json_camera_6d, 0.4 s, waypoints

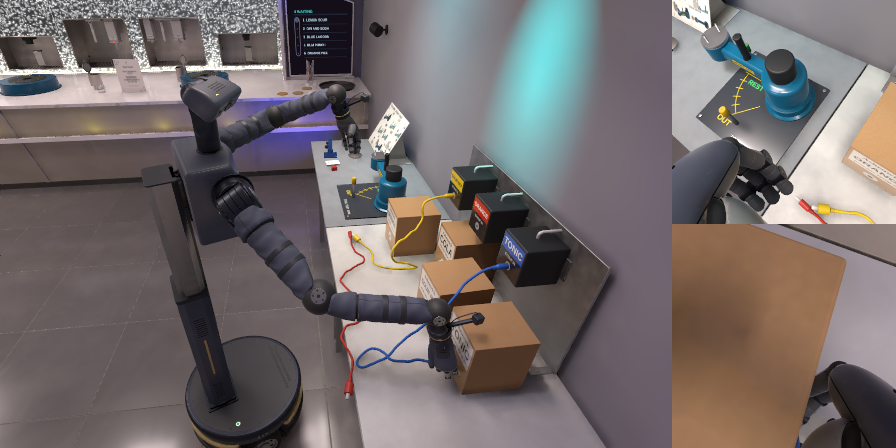R 333 400 1116, 28 39 88, 1 91 -41, 19, tips 12 31 124, 23 65 125, 5 66 126, -11 43 56, -22 42 51. L 73 -292 1490, 11 99 10, -34 13 -93, 44, tips 15 -17 124, 21 -76 126, 4 -77 125, -12 -77 121, -28 -79 109. Base. Camera 1015, 0 -83 -56
{"right": {"position": [0.333, 0.400, 1.116], "rotation": [0.961, -0.124, -0.246, 0.013, 0.912, -0.409], "gripper": 0.019, "thumb": [0.012, 0.031, 0.124], "index": [0.023, 0.065, 0.125], "middle": [0.005, 0.066, 0.126], "ring": [-0.011, 0.043, 0.056], "little": [-0.022, 0.042, 0.051]}, "left": {"position": [0.073, -0.292, 1.490], "rotation": [0.933, -0.073, -0.352, -0.341, 0.129, -0.931], "gripper": 0.044, "thumb": [0.015, -0.017, 0.124], "index": [0.021, -0.076, 0.126], "middle": [0.004, -0.077, 0.125], "ring": [-0.012, -0.077, 0.121], "little": [-0.028, -0.079, 0.109]}, "base": [0.000, 0.000, 0.000]}

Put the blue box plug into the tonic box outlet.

{"right": {"position": [0.331, 0.400, 1.116], "rotation": [0.960, -0.132, -0.248, 0.020, 0.913, -0.407], "gripper": 0.005, "thumb": [0.021, 0.065, 0.110], "index": [0.021, 0.048, 0.118], "middle": [0.005, 0.046, 0.117], "ring": [-0.011, 0.043, 0.056], "little": [-0.022, 0.042, 0.051]}, "left": {"position": [0.073, -0.292, 1.490], "rotation": [0.937, -0.080, -0.341, -0.330, 0.124, -0.936], "gripper": 0.044, "thumb": [0.015, -0.018, 0.124], "index": [0.021, -0.076, 0.125], "middle": [0.004, -0.077, 0.125], "ring": [-0.012, -0.077, 0.121], "little": [-0.028, -0.079, 0.109]}, "base": [0.000, 0.000, -0.001]}
